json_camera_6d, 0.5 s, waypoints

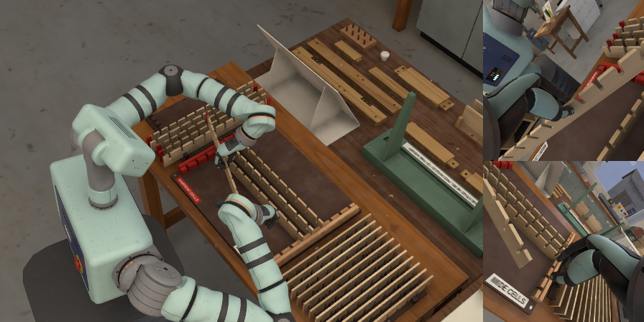R 58 179 1685, 0 62 79, 80 -47 37, 20, tips 12 23 105, 18 56 106, 4 56 105. L -47 7 1847, -4 62 79, 93 -27 26, 2, tips 12 -32 104, 17 -45 106, 4 -47 105. Base. Camera 1585, 0 -62 -78
{"right": {"position": [0.058, 0.179, 1.685], "rotation": [-0.602, -0.627, 0.494, 0.798, -0.473, 0.372], "gripper": 0.020, "thumb": [0.012, 0.023, 0.105], "index": [0.018, 0.056, 0.106], "middle": [0.004, 0.056, 0.105]}, "left": {"position": [-0.047, 0.007, 1.847], "rotation": [-0.372, -0.740, 0.560, 0.927, -0.269, 0.260], "gripper": 0.002, "thumb": [0.012, -0.032, 0.104], "index": [0.017, -0.045, 0.106], "middle": [0.004, -0.047, 0.105]}, "base": [0.000, 0.000, 0.000]}

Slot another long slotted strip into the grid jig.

{"right": {"position": [0.058, 0.188, 1.695], "rotation": [-0.602, -0.627, 0.495, 0.798, -0.473, 0.372], "gripper": 0.020, "thumb": [0.012, 0.023, 0.105], "index": [0.018, 0.057, 0.106], "middle": [0.004, 0.055, 0.105]}, "left": {"position": [-0.047, 0.087, 1.802], "rotation": [-0.638, -0.616, 0.462, 0.769, -0.475, 0.428], "gripper": 0.000, "thumb": [0.014, -0.043, 0.101], "index": [0.017, -0.037, 0.103], "middle": [0.004, -0.044, 0.103]}, "base": [0.000, 0.000, 0.000]}
